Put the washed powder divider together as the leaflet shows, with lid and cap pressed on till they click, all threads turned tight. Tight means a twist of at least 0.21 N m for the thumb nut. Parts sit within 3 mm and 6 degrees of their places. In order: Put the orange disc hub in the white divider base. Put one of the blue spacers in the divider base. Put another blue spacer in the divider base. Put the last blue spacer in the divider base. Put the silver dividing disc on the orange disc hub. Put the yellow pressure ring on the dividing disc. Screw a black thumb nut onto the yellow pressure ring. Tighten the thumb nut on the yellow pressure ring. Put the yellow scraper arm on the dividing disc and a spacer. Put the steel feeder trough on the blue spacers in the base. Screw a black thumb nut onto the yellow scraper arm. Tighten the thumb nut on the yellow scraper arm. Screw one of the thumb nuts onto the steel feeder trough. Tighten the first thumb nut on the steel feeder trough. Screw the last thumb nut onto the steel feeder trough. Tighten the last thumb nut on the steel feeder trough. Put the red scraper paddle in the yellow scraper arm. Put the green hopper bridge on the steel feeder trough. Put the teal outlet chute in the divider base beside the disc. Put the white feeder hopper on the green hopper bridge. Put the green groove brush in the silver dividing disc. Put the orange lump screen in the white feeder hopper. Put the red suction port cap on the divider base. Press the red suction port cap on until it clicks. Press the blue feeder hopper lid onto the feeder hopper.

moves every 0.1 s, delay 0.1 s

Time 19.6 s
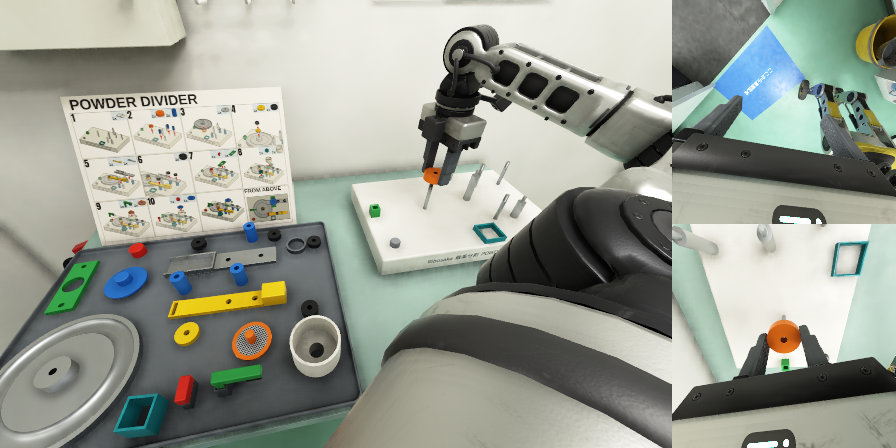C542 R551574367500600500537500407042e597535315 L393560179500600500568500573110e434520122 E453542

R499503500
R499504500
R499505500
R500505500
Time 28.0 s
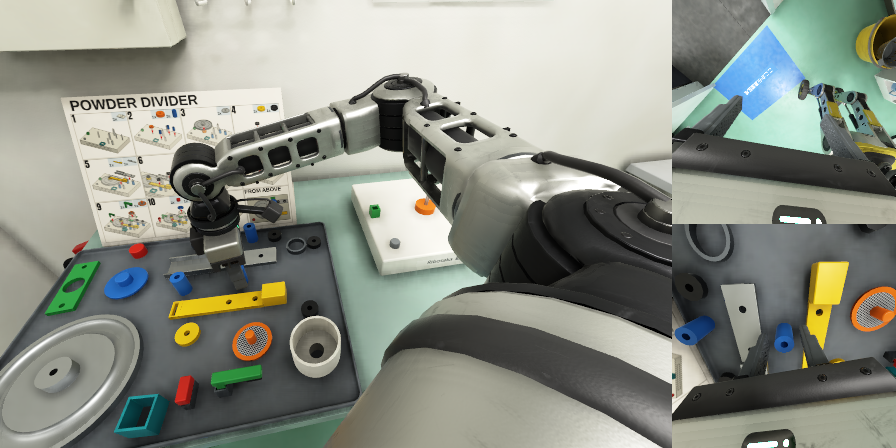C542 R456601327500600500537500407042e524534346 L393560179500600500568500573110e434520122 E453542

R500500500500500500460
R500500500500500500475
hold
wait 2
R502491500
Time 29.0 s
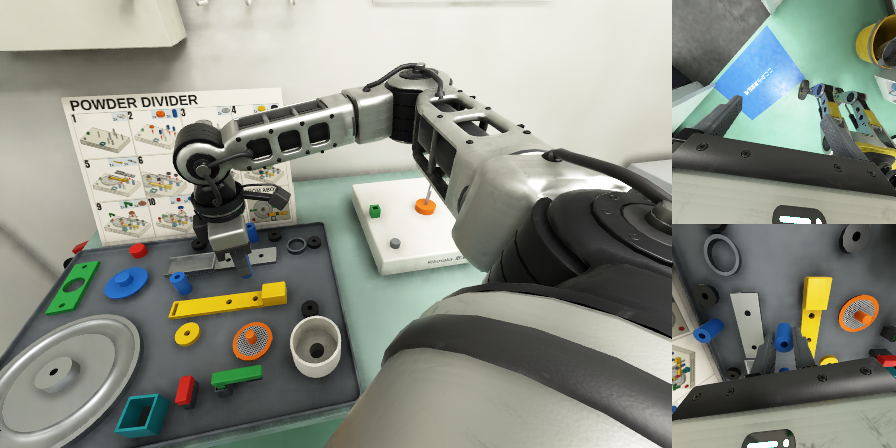C542 R463591326500600500537500407023e532530347 L393560179500600500568500573110e434520122 E453542

R549485501
R553488502
R554490503
R555490504
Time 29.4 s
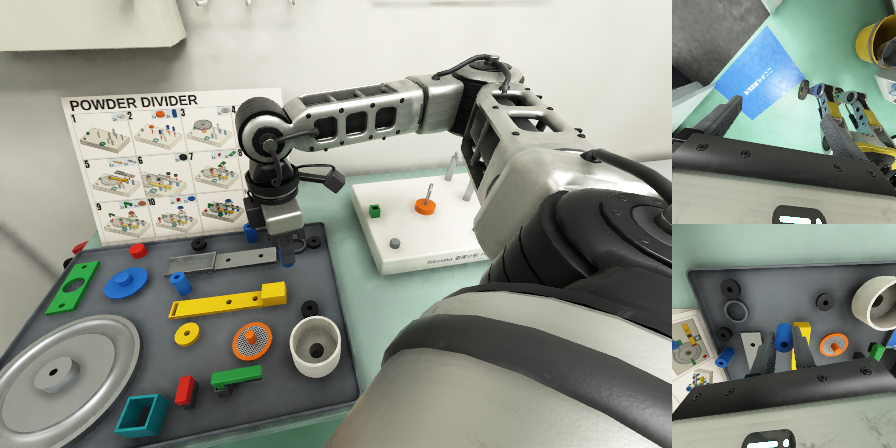C542 R485586327500600500537500407023e555529344 L393560179500600500568500573110e434520122 E453542

R555490505
R554491507
R554491509
R554490510
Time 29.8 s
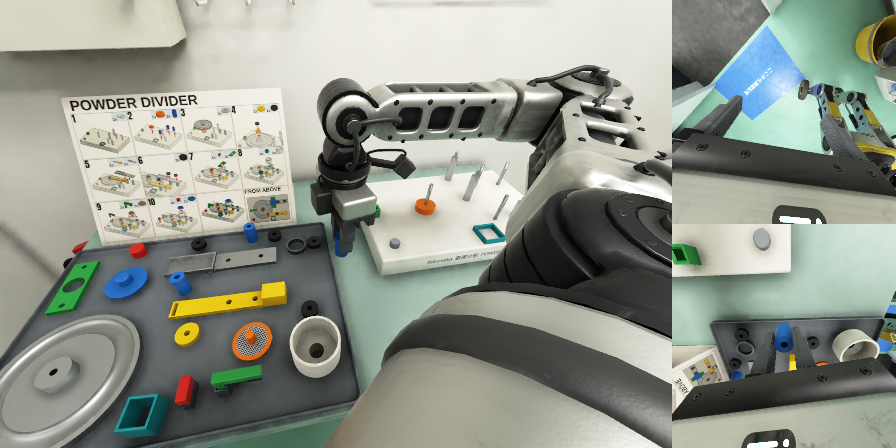C542 R509581330499600500537500407023e581531332 L393560179500600500568500573110e434520122 E453542

R553490511e548513455
R553490513e541516455
R552490514e533514456
R552490516e527508458
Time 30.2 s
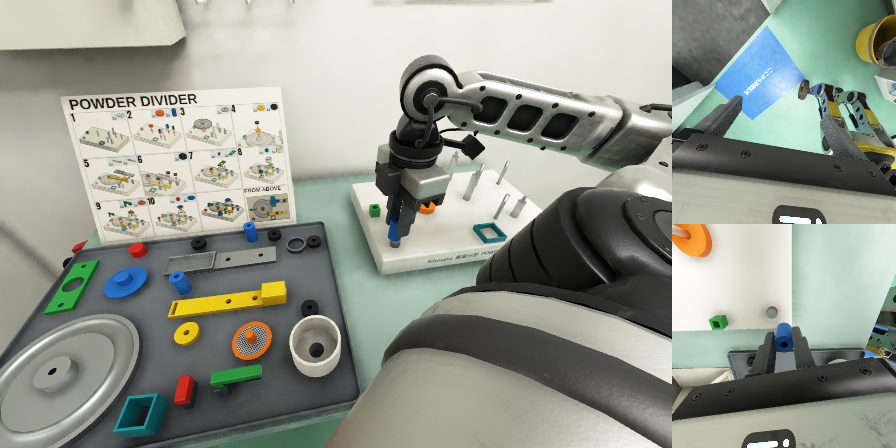C542 R532576335499600500537500407023e599537312 L393560179500600500568500573110e434520122 E453542

R552491517500500500500e521496459
R552491518e518485462
R551490520e513479468
R550490521e508476473
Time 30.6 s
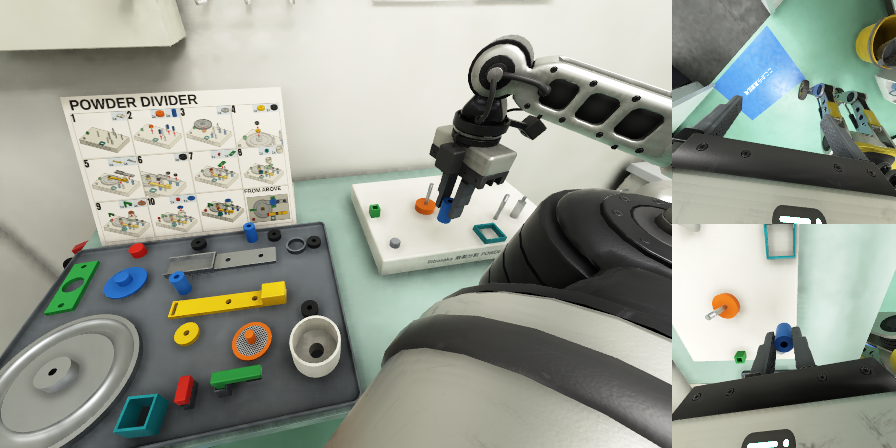C542 R555572343499600499537500407023e607533295 L393560179500600500568500573110e434520122 E453542

R549490523e505478480
R548490523e502488489
R545490523e500489496
R538493521e499487499
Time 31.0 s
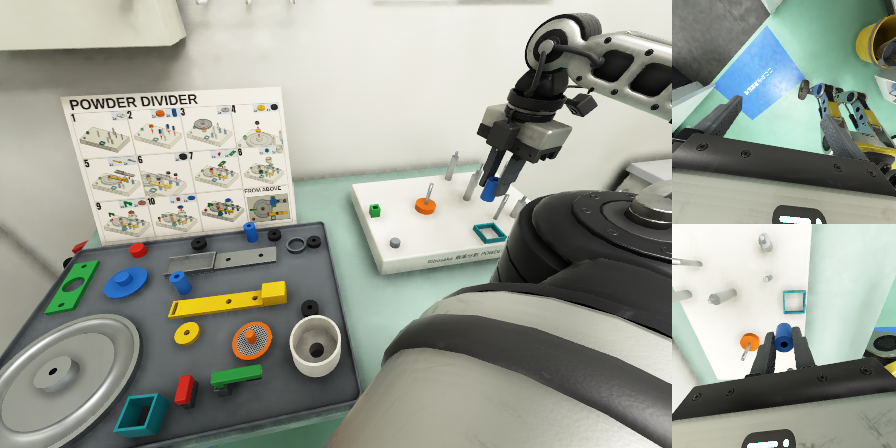C542 R576568353499600500537500407023e608525289 L393560179500600500568500573110e434520122 E453542

R530497517e498490503
R520503512e499497502
R513508508e500502501
R507509504
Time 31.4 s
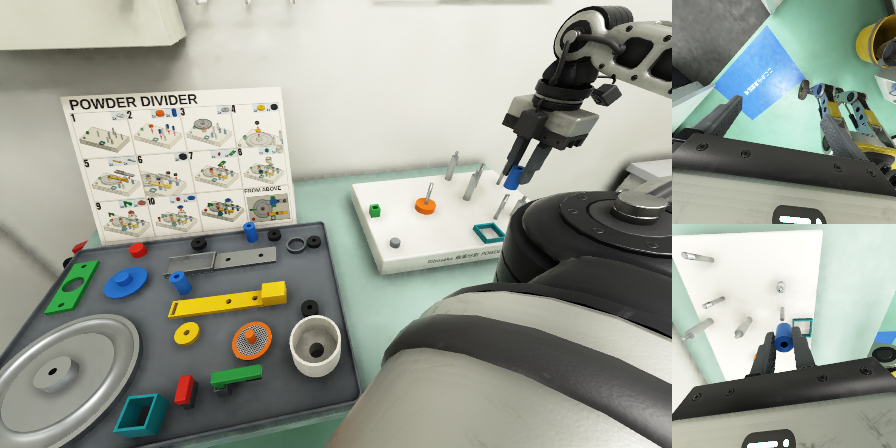C542 R586568358499600500537500407023e608522290 L393560179500600500568500573110e434520122 E453542

R502508501
R500505500
hold
hold
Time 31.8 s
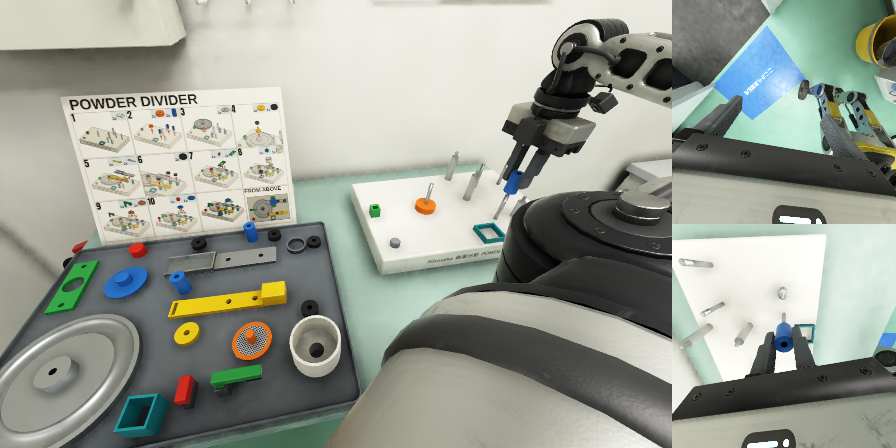C542 R587571358499600500537500407023e608523290 L393560179500600500568500573110e434520122 E453542

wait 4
R500501501500500499500
R500502501
R500503500
R500505500
R500505500
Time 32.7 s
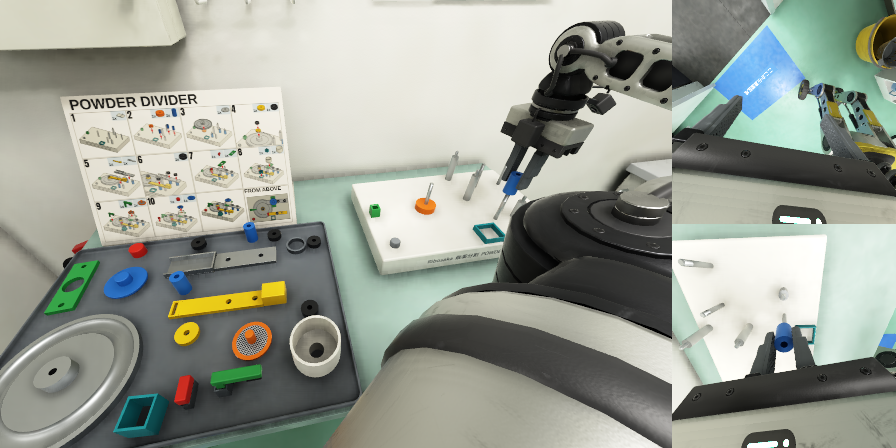C542 R587572359500600500537500407023e608523290 L393560179500600500568500573110e434520122 E453542

R500505500
R500506500
R500506500
R500505500
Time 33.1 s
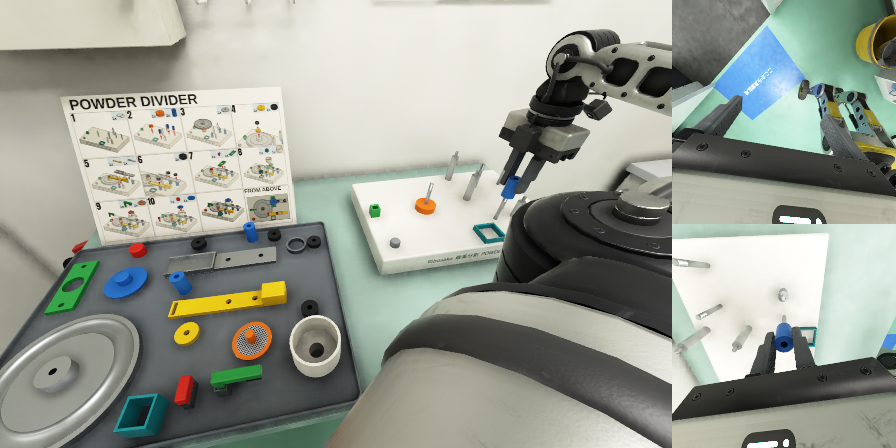C542 R587575359500600500537500407023e608524290 L393560179500600500568500573110e434520122 E453542

R500505500
R500506500
R500506500
R500505500
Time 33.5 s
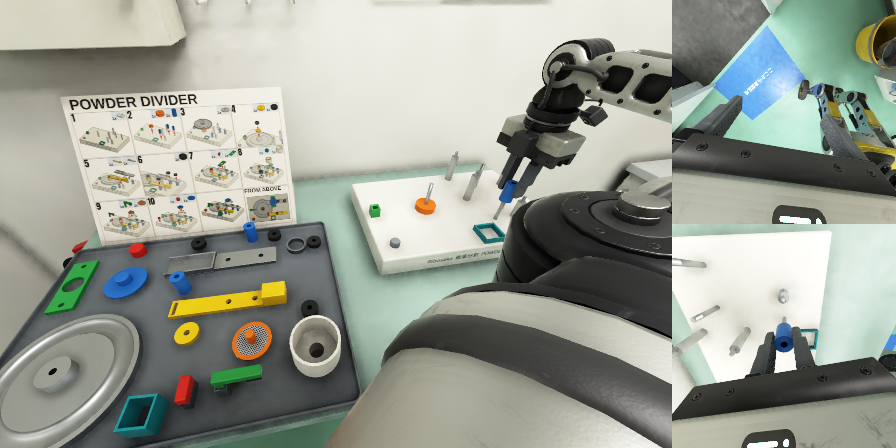C542 R587577359500600500537500407023e608524290 L393560179500600500568500573110e434520122 E453542

R500505500
R500505500
R500505500
R500506500
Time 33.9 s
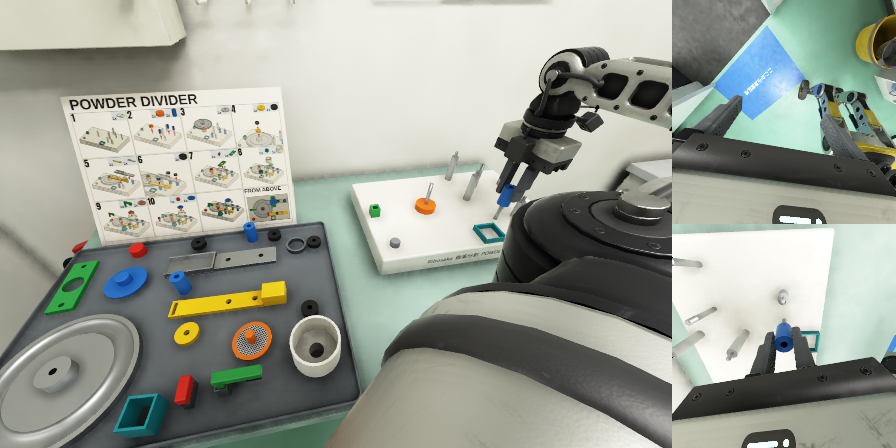C542 R587579359500600500537500407023e608524290 L393560179500600500568500573110e434520122 E453542

R500506500
R500505500
R500505500
R500506500
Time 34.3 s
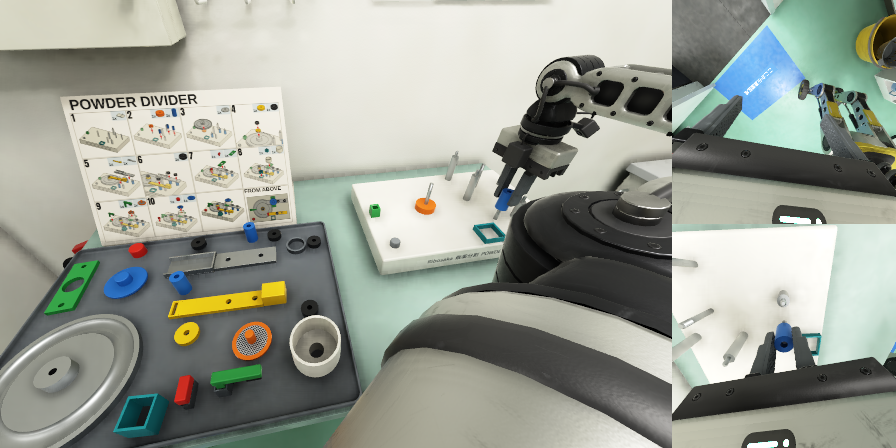C542 R587582359500600500537500407023e608524290 L393560179500600500568500573110e434520122 E453542

R500506500
R500505500
R500505500
R500505500
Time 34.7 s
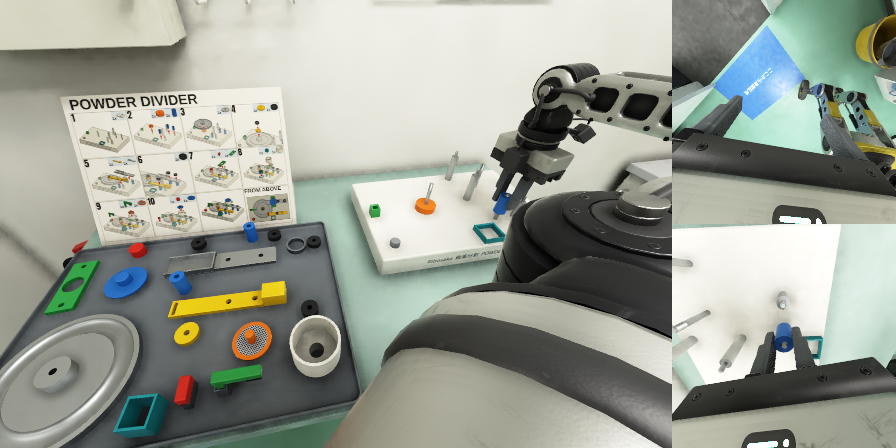C542 R587584359500600500537500407023e608524290 L393560179500600500568500573110e434520122 E453542

R500506500
R500506500
R500505500e500503501
R500505500e500503501
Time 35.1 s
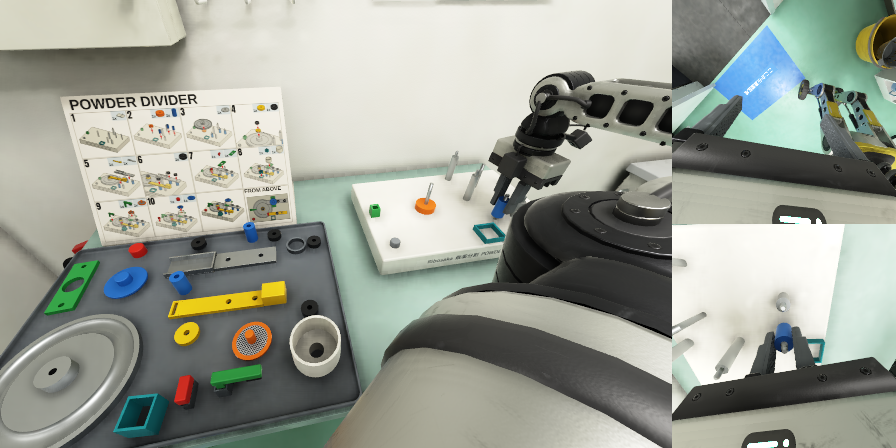C542 R587587359500600500537500407023e608525290 L393560179500600500568500573110e434520122 E453542

R500505500e500503501
R500505500
R500503500
R500502500
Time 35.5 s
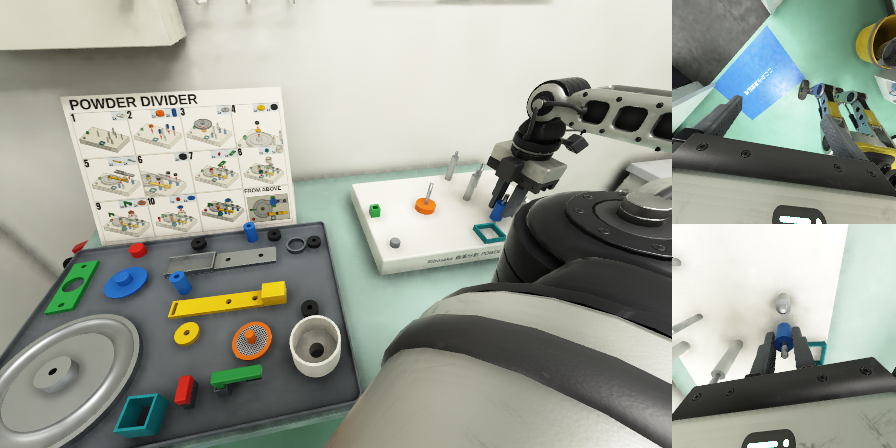C542 R587589359500600500537500407023e608526290 L393560179500600500568500573110e434520122 E453542

hold
hold
R500501500500500500510
hold
hold
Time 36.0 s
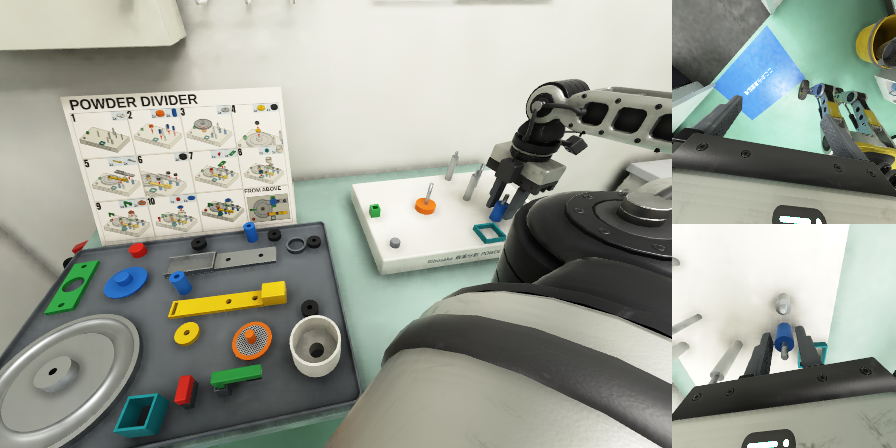C542 R587589359500600500537500407033e608526290 L393560179500600500568500573110e434520122 E453542

hold
R500495500
R500487500
R500477500
R499469500
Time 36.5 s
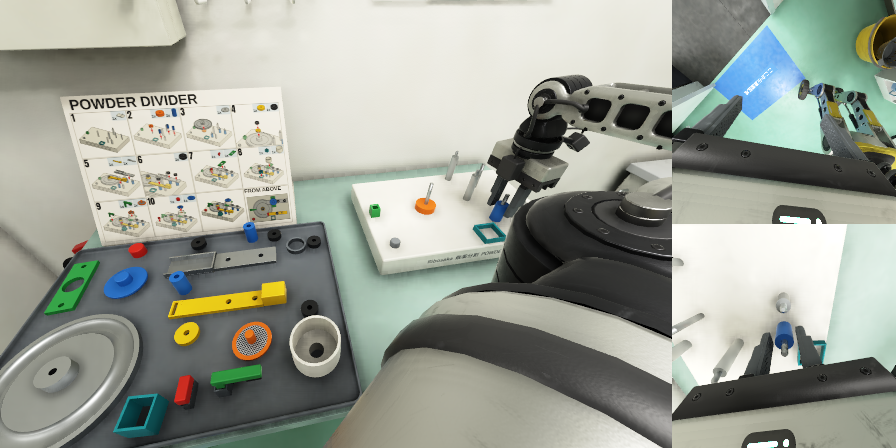C542 R587585359500600500537500407033e608525290 L393560179500600500568500573110e434520122 E453542

R496469500500500500509e499496502
R491476500500499500500e499500504
R480484499500496500500
R467489499500494500500
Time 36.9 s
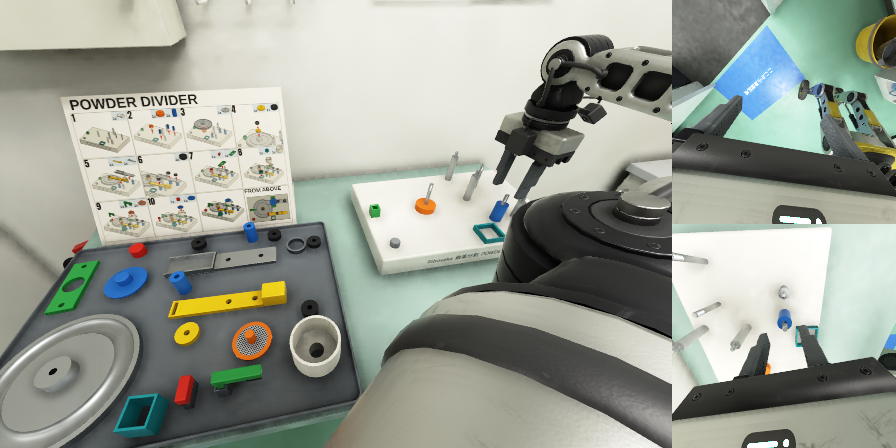C542 R584573359500600500538500407042e608524291 L393560179500600500568500573110e434520122 E453542

R457492499500490500500
R451493499499486500500
R449495498499483500500
R447497498500482500500
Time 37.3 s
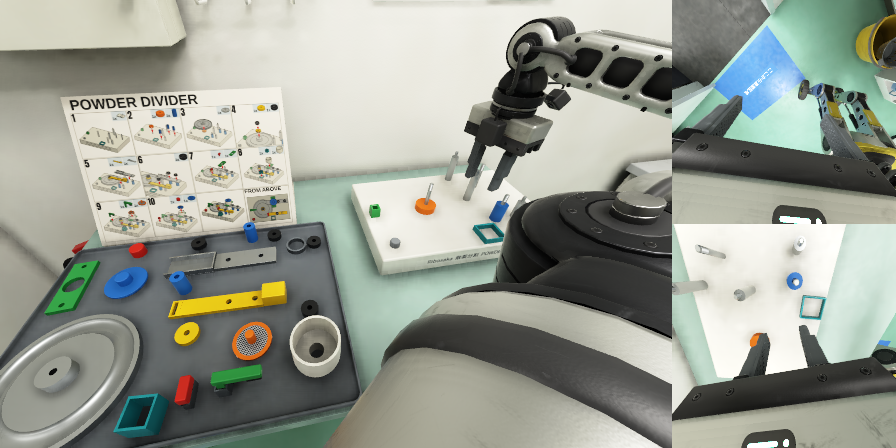C542 R564570358501600500553500415042e604524301 L393560179500600500568500573110e434520122 E453542

R447500498500483500500e484509534
R447504499500483501500
R448507499500482501500
R448508498500482500500
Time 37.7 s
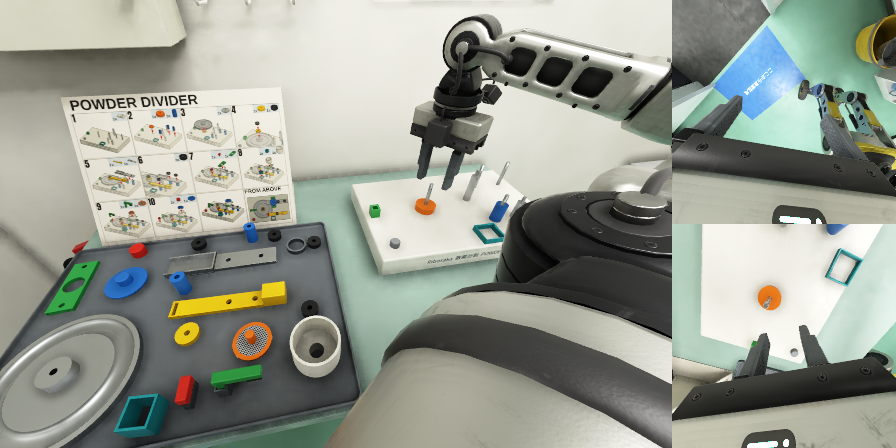C542 R541571357500600500574500433042e596527316 L393560179500600500568500573110e434520122 E453542

R448509498500483500500
R448509499500483501500
R448508499500483501500
R448509498500483500500
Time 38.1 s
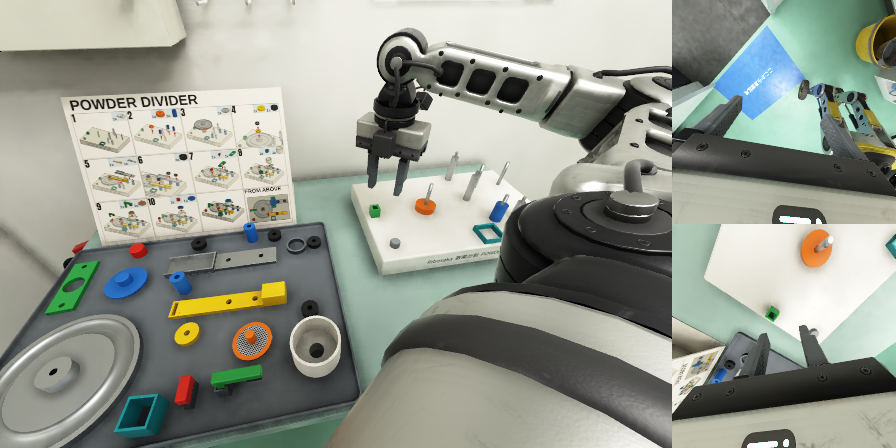C542 R518574357500600500589500455042e582532331 L393560179500600500568500573110e434520122 E453542

R448509498500483500500
R448509498500483500500
R448509498500483500500
R448509499500483501500
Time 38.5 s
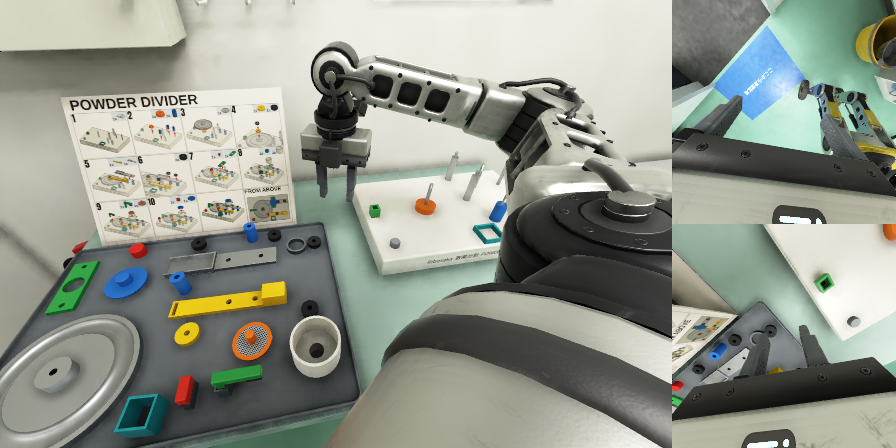C542 R495578356501600500598499479042e561538342 L393560179500600500568500573110e434520122 E453542

R448508499500483501500
R448508498500483501500e450503509
R449509498500484500500
R452508499501485500500
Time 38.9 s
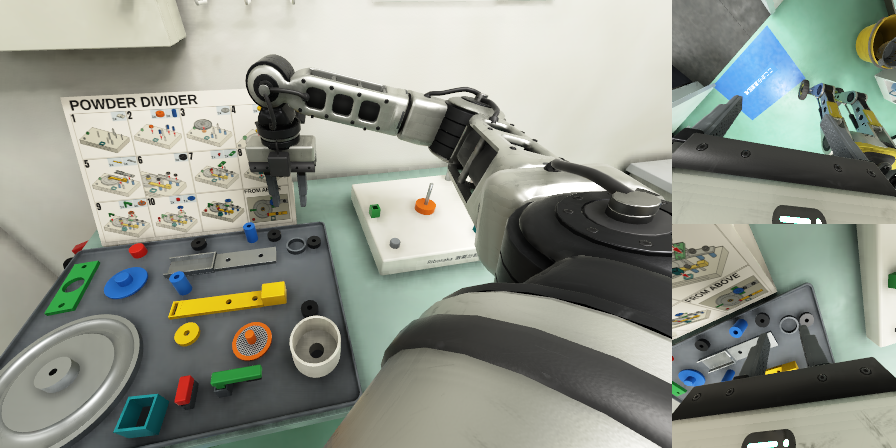C542 R472582355501600499600499505042e539540346 L393560179500600500568500573110e434520122 E453542

R459509499500489501500
R470511499500494501500
R481514499
R490517500501499501500
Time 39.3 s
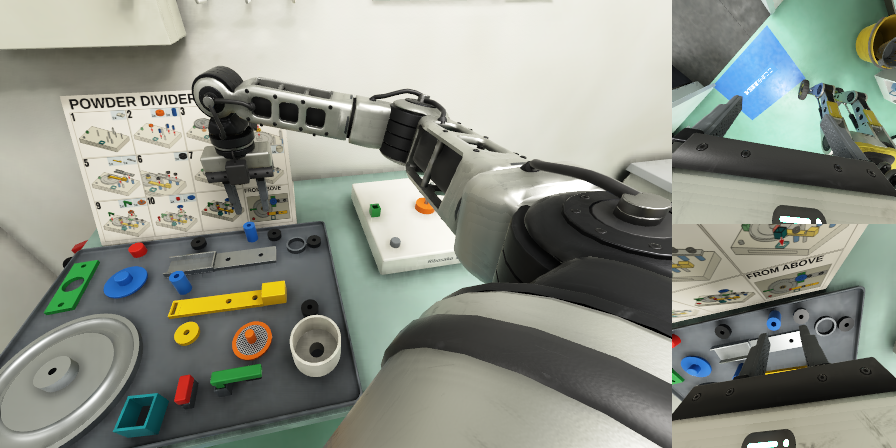C542 R457585355501600499598499519042e528541346 L393559179500600500568500573110e434520122 E453542

R496516500
R499511500500500500500
R500506500
hold
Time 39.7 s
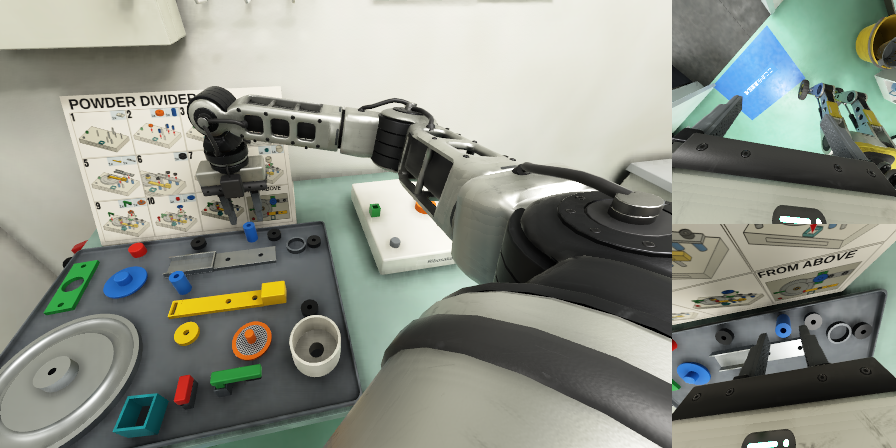C542 R454592355501600500598500520042e525544345 L393559179500600500568500573110e434520122 E453542

hold
hold
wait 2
R500502500
R499505501500500501500
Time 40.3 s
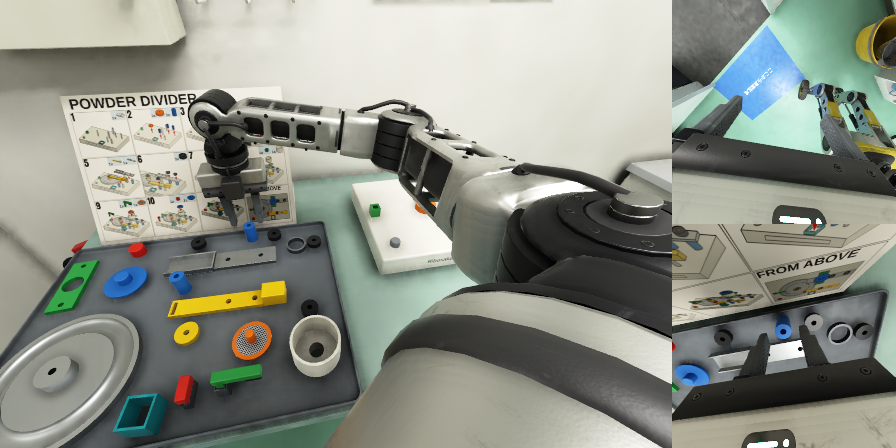C542 R454592355500600500598500520042e525544345 L393559179500600500568500573110e434520122 E453542

R499511501
R500514500
R500513500
R500511500
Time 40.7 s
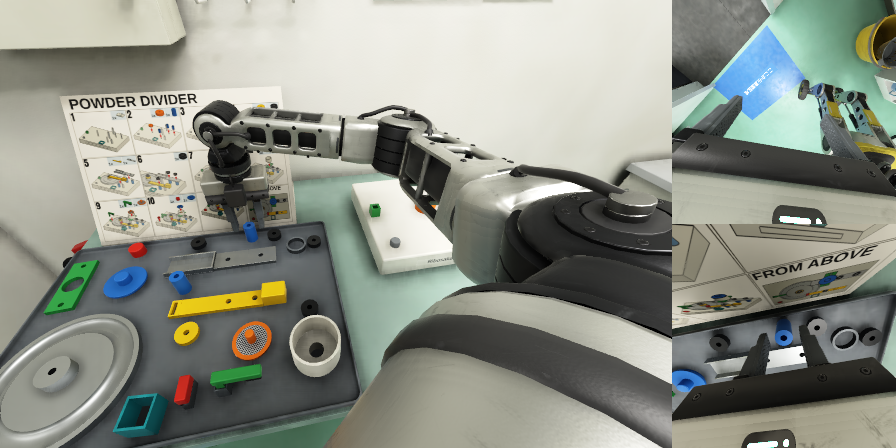C542 R454598355500600500598500520042e526546345 L393559179500600500568500573110e434520122 E453542

R500508500
R500505500
hold
hold
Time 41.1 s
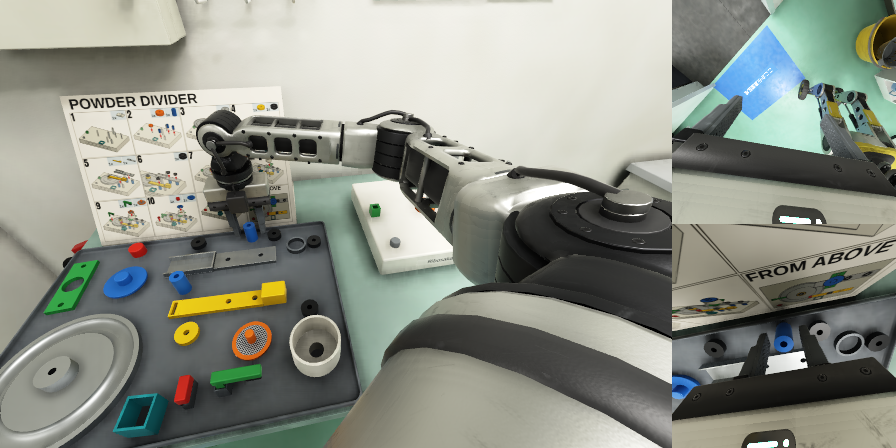C542 R454600355500600500598500520042e526547345 L393559179500600500568500573110e434520122 E453542

R500500500500500500460
R500500500500500500460
R500500500500500500476
hold
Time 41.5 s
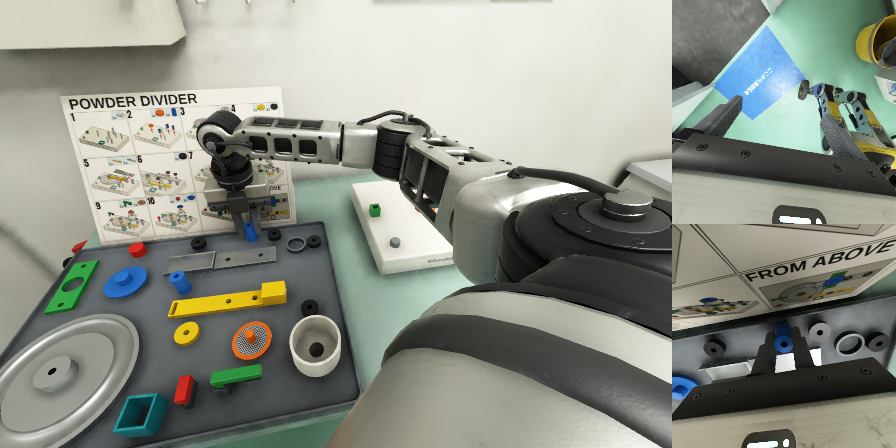C542 R454600355500600500598500520022e526547345 L393559179500600500568500573110e434520122 E453542

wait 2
R501491501
R504481502
R511473507
R520469512500501500500
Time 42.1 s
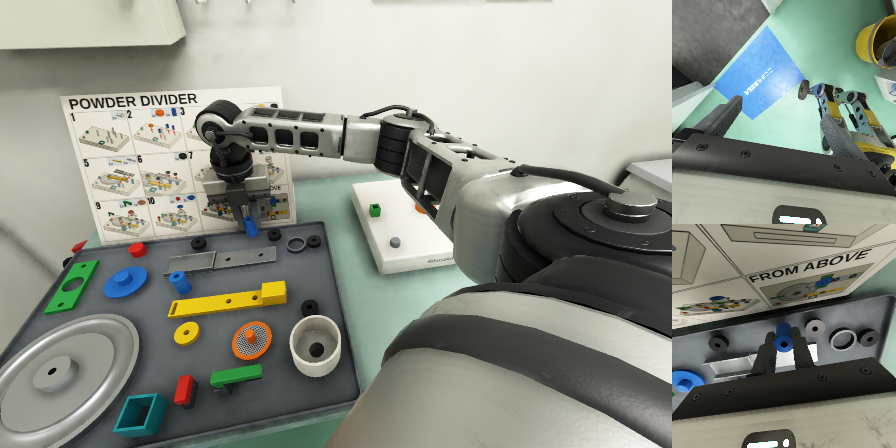C542 R456593357499600500598500520022e528544345 L393559179500600500568500573110e434520122 E453542

R529467516499504500500
R535468519499506499500
R539472520500507499500
R542477520500508500500
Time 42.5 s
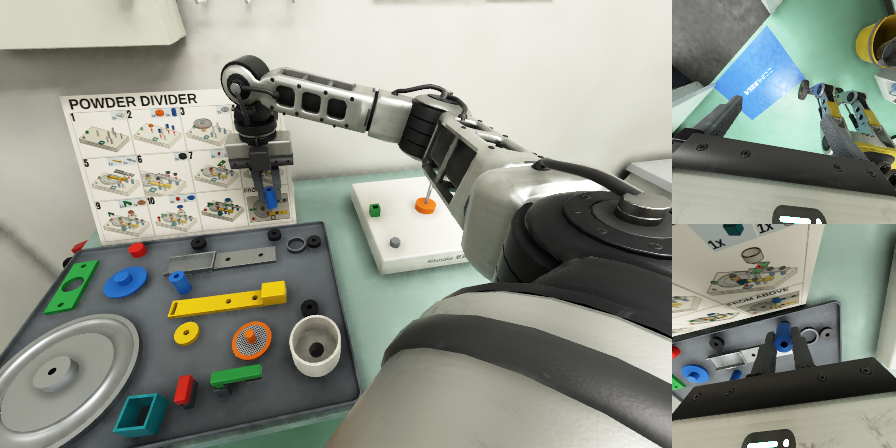C542 R471579364500600500599500512022e540538347 L393559179500600500568500573110e434520122 E453542

R545484521500508500500
R547491521500509499500
R548494520500509499500
R548495519500509499500
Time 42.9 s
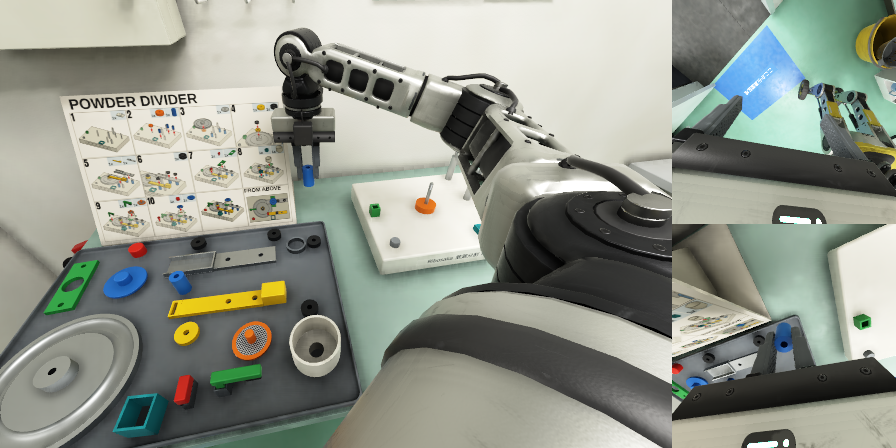C542 R492574373500600500600500499022e555536344 L393559179500600500568500573110e434520122 E453542

R549495518500510500500
R550496517500510500500
R551496516500509500500
R551495515500509499500
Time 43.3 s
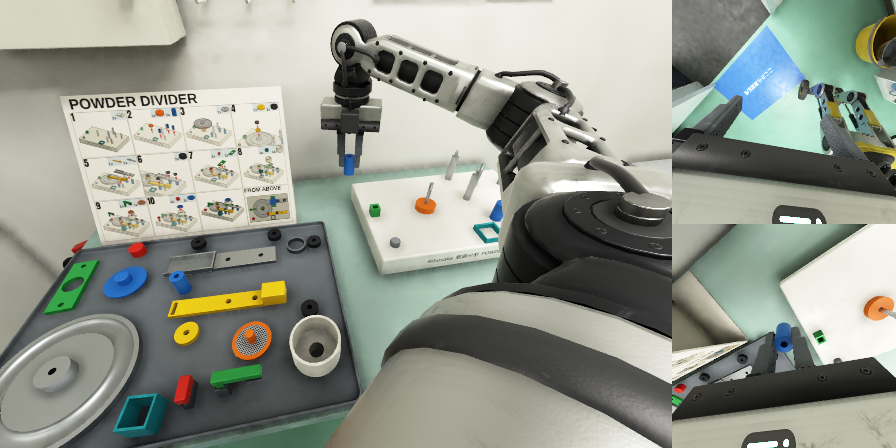C542 R514572381500600500599500484022e570534339 L393559179500600500568500573110e434520122 E453542

R550495513500509499500
R551495511500510500500
R552495510500510500500
R552495509500509500500
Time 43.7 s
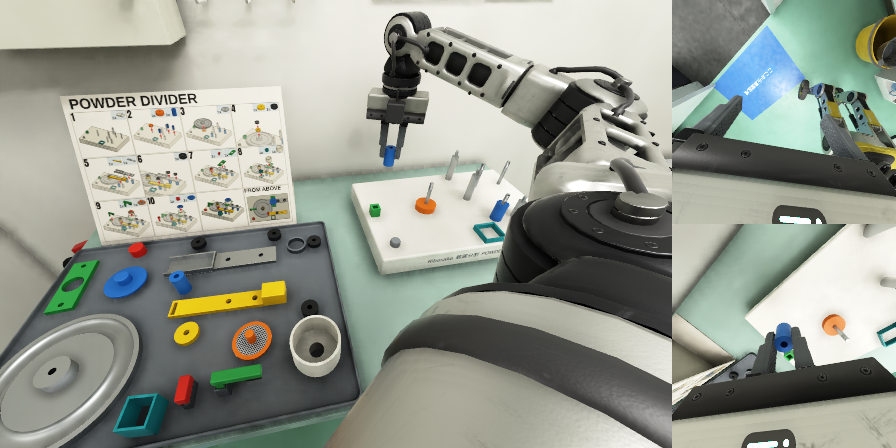C542 R536570386500600500595500470022e581532332 L393559179500600500568500573110e434520122 E453542

R551495508500509499500
R552495507500509499500
R552495506500509500500
R552495504501509500500
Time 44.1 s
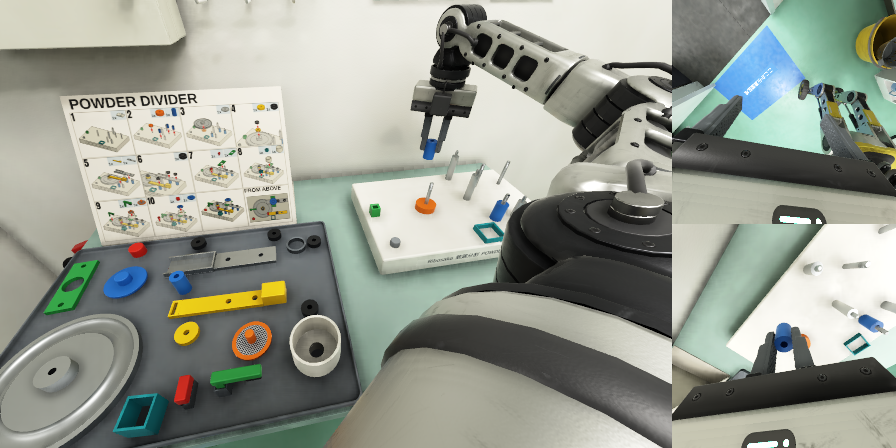C542 R559568389500600499590500457022e588530325 L393559179500600500568500573110e434520122 E453542

R551495503501509499500
R549496502500509499500
R541498501500506500500
R533500500500503500500
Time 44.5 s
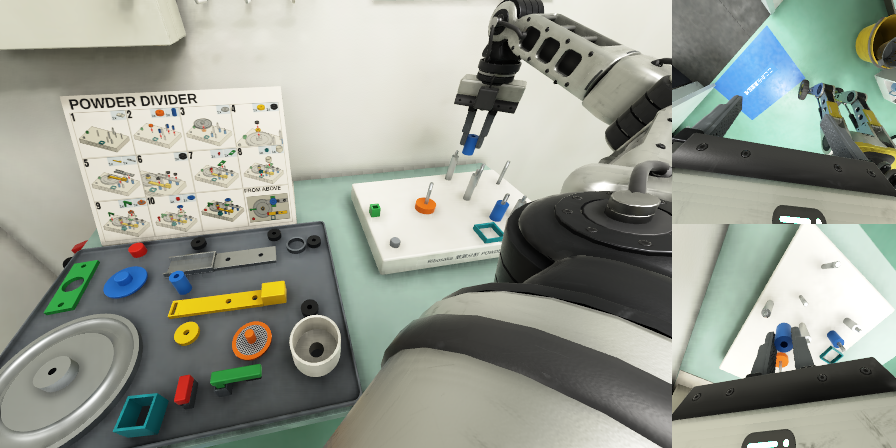C542 R580566390500600500584500446022e593528321 L393559179500600500568500573110e434520122 E453542

R523505500
R514509500500501499500
R507510500
R502508500
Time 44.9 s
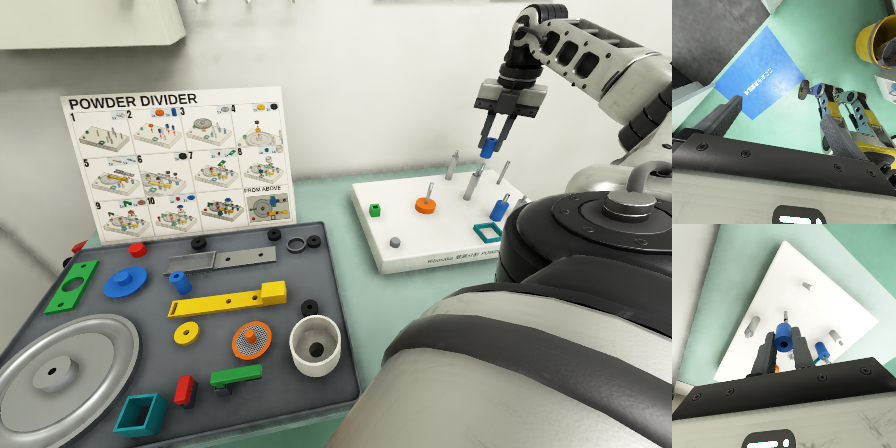C542 R587569389501600500584499445022e594527319 L393559179500600500568500573110e434520122 E453542

R500504500
hold
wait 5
R500501500
R500503499
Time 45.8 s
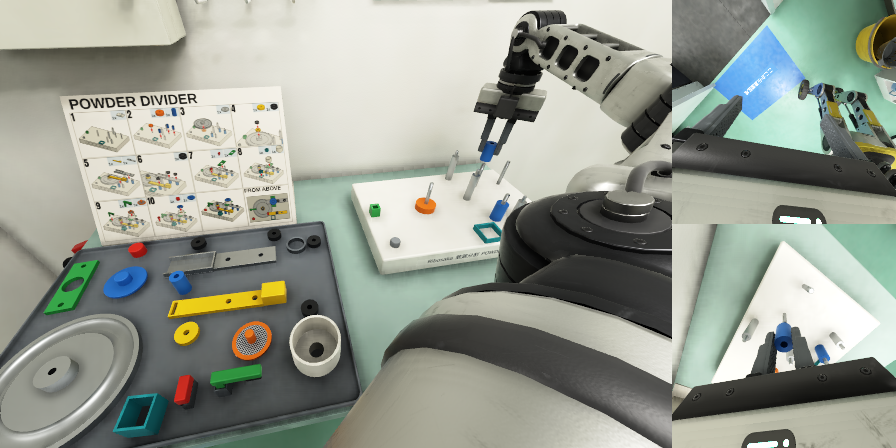C542 R587570390500600500584499445022e594527319 L393559179500600500568500573110e434520122 E453542

R500505499e502504498
R500506499
R500506500
R500505500
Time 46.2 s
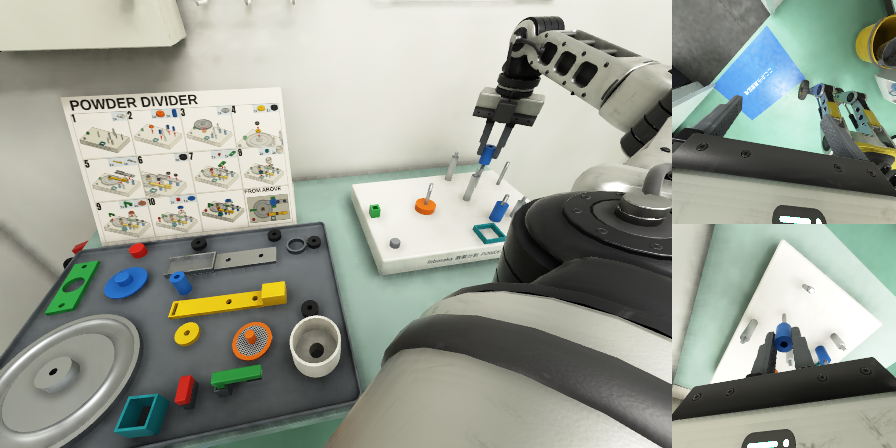C542 R587573389500600500584499445022e595529318 L393560179500600500568500573110e434520122 E453542

R500505500
R500506500
R500506500
R500505500
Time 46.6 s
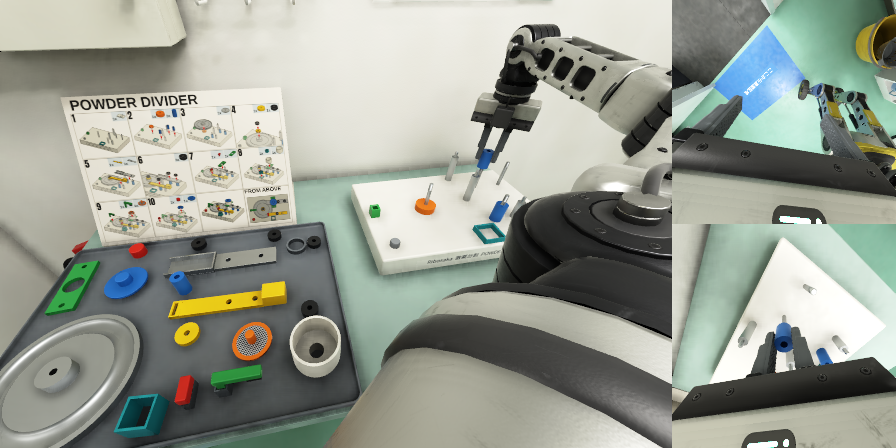C542 R587576389500600500584499445022e595529318 L393560179500600500568500573110e434520122 E453542

R500505500
R500505500
R500505500
R500506500
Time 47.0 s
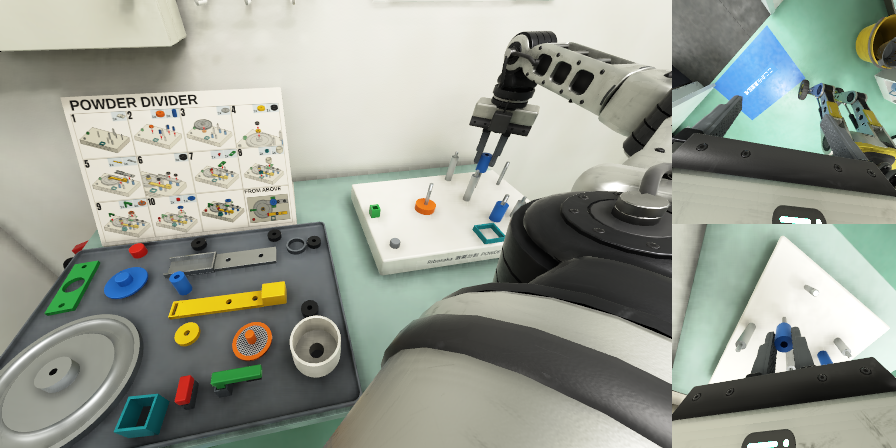C542 R587578389501600500584499445022e595529318 L393560179500600500568500573110e434520122 E453542

R500506500
R500505500
R500505500
R500505500
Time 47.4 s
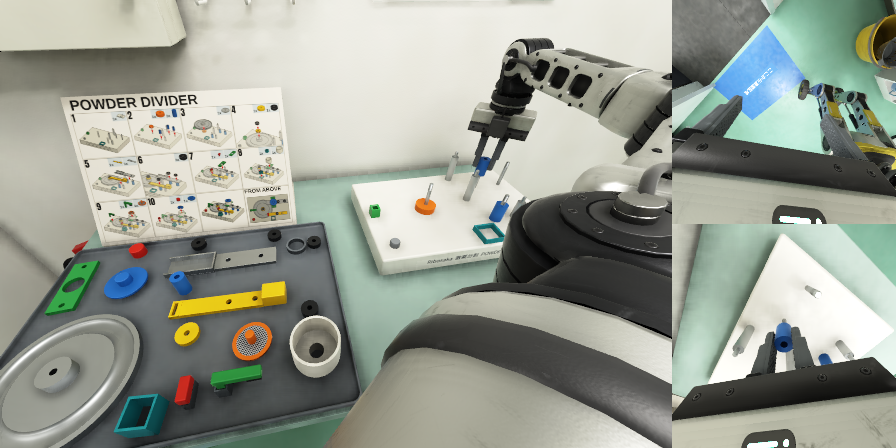C542 R587580389501600500584499445022e595529318 L393560179500600500568500573110e434520122 E453542

R500505500
R500506500
R500506500
R500505500
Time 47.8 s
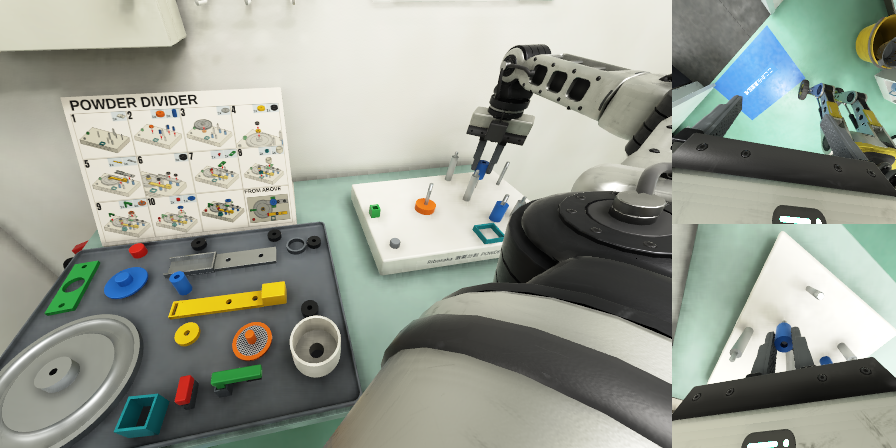C542 R587583389500600500584499445022e595529318 L393560179500600500568500573110e434520122 E453542

R500505500
R500506500
R500506500
R500505500
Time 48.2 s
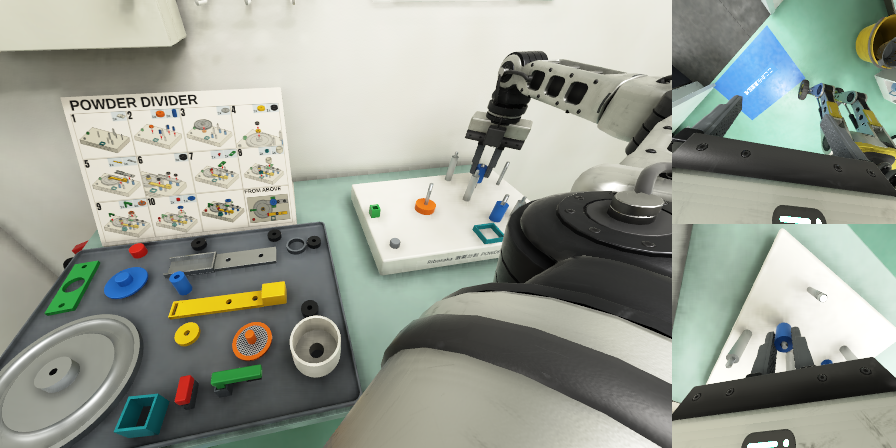C542 R587585389501600500584499445022e595529318 L393560179500600500568500573110e434520122 E453542

R500505500
R500506500
R500506500
R500505500
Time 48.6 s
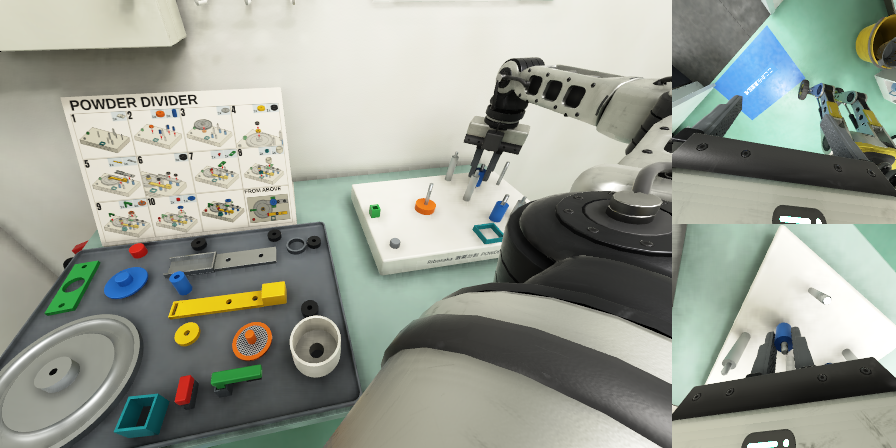C542 R587588389500600500584499445022e595529318 L393560179500600500568500573110e434520122 E453542

R500504500
R500503500
R500502500
hold
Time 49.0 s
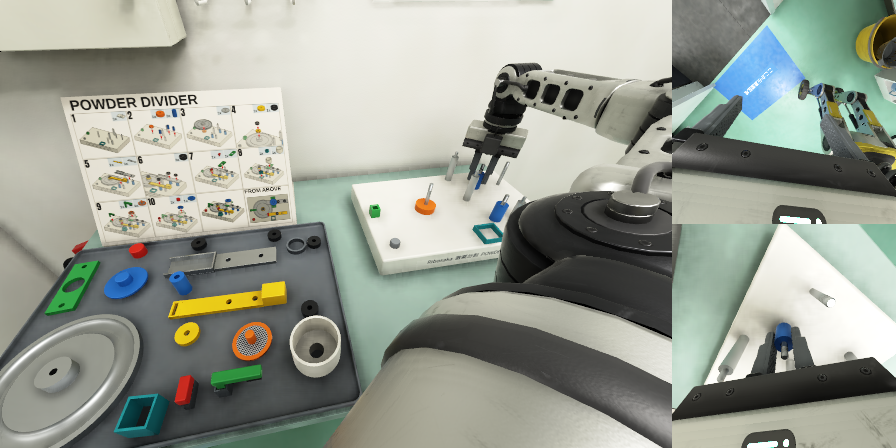C542 R587589389500600500584500445022e595529318 L393560179500600500568500573110e434520122 E453542

hold
R500502500500500500512
hold
hold
hold
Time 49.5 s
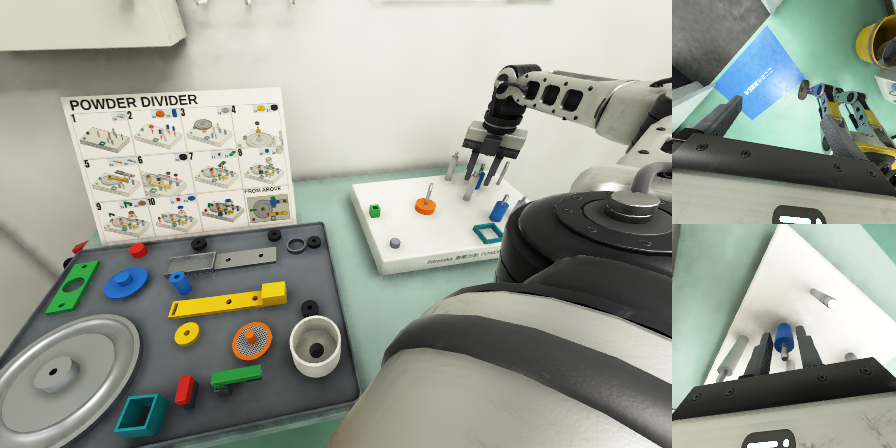C542 R587590389500600500584500445034e595529318 L393560179500600500568500573110e434520122 E453542

R500494500
R500486500
R500476499
R499467499
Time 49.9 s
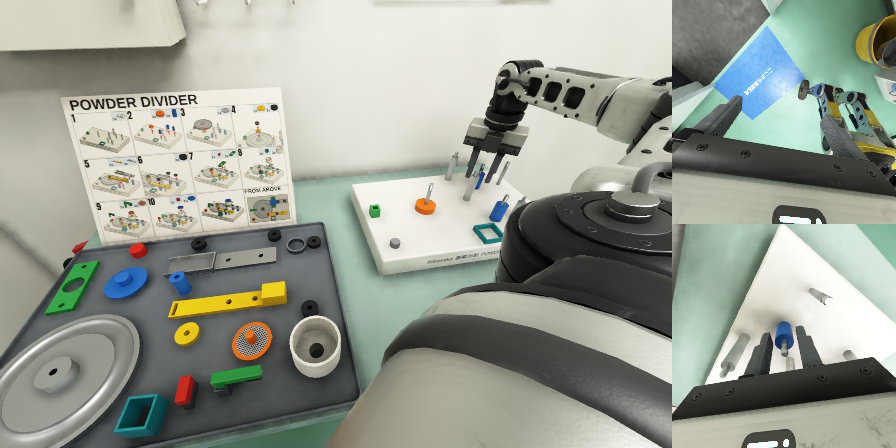C542 R587585389500600500584500445034e595528317 L393560179500600500568500573110e434520122 E453542

R495466498500500500509
R489471496
R478477491e501502499
R467481486500501500500e502503498
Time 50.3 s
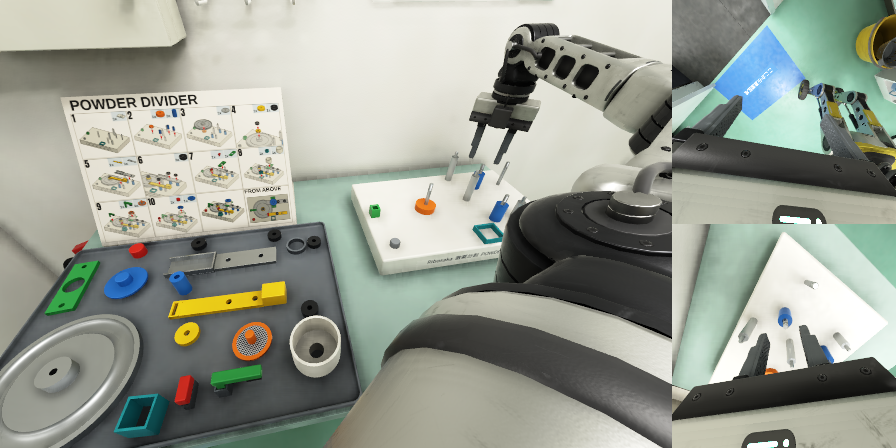C542 R584572388500600500583500445043e596528317 L393560179500600500568500573110e434521122 E453542

R459485482500502500500
R454492480499502501500
R451499479499503501500
R450503479
